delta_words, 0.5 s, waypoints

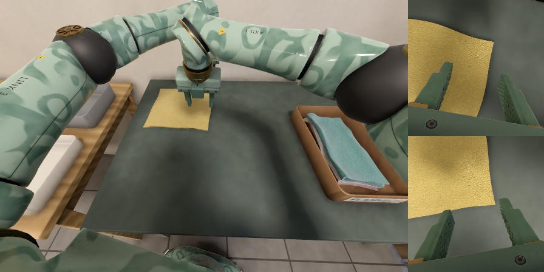R -12 301 376, 1 96 26, 100 0 -6, 57. L -1 300 550, 2 94 34, 100 0 -6, 57. Base. Head 14 52. Camera 1243, 0 78 62, 100 0 0

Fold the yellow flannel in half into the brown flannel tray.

R up 1 near 1 L right 0 B495581501
